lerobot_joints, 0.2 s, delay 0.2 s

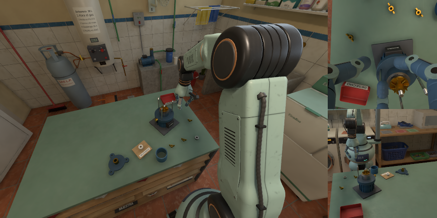R joints 11 23 95 0 58 -87, 499 -103 1078, -1 -1 -100, 26 97 -1, 38, tips 0 -27 147, 24 13 146, -23 14 146. Torso joints 320. Base. Camera 44 182 1573, 66 -25 -71, -35 -94 0
{"j1.pos": 11.5, "j2.pos": 23.3, "j3.pos": 95.1, "j4.pos": 0.2, "j5.pos": 58.0, "j6.pos": -86.6, "grip.pos": 27, "thumb_x.pos": 0.0, "thumb_y.pos": -27.1, "thumb_z.pos": 146.9, "index_x.pos": 23.9, "index_y.pos": 13.5, "index_z.pos": 146.2, "middle_x.pos": -23.1, "middle_y.pos": 13.9, "middle_z.pos": 146.0, "t1.pos": 319.5, "forward.pos": 0.0, "left.pos": 0.0, "turn_left.pos": 0.0}

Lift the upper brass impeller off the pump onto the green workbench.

{"j1.pos": 3.9, "j2.pos": 33.0, "j3.pos": 77.0, "j4.pos": 0.4, "j5.pos": 66.0, "j6.pos": -57.2, "grip.pos": 27, "thumb_x.pos": 0.0, "thumb_y.pos": -27.1, "thumb_z.pos": 146.9, "index_x.pos": 24.0, "index_y.pos": 13.4, "index_z.pos": 146.1, "middle_x.pos": -23.2, "middle_y.pos": 14.0, "middle_z.pos": 146.0, "t1.pos": 319.5, "forward.pos": 0.0, "left.pos": 0.0, "turn_left.pos": 0.0}
